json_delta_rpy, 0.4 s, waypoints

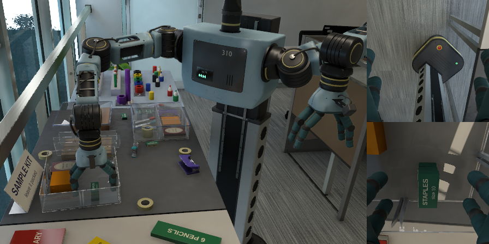R 541 -135 842, -1 1 -100, -78 62 1, 87, tips 19 -52 131, 19 51 131, -19 52 131, -19 -52 131. L 272 390 1063, 0 0 -100, 67 -74 0, 112, tips 19 66 131, 19 -66 131, -19 -66 131, -19 66 131. Base. Camera 1092 544 1451, -75 -51 -42, -58 81 4

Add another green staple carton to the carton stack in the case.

{"right": {"position": {"x": -6.2, "y": 3.5, "z": 3.1}, "rotation": {"roll": 15.5, "pitch": 17.1, "yaw": 2.4}, "thumb": {"thumb_x": 0.0, "thumb_y": -0.2, "thumb_z": 0.0}, "index": {"index_x": 0.0, "index_y": 0.4, "index_z": -0.1}, "middle": {"middle_x": 0.0, "middle_y": -0.2, "middle_z": -0.5}, "ring": {"ring_x": 0.0, "ring_y": 0.5, "ring_z": -0.3}}, "left": {"position": {"x": 0.1, "y": -0.2, "z": 0.0}}, "base": {"forward": 0.1, "left": 0.1, "turn_left": 0.0}}
